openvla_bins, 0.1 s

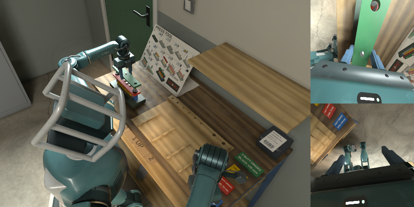R 136 277 737, 0 71 71, 14 70 -70, 110. L -168 -165 1434, 1 71 70, 81 -42 42, 48. Base. Camera 1055, 0 -70 -71

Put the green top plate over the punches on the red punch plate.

128 128 128 128 128 128 255 127 128 130 128 128 128 83 128 128 128
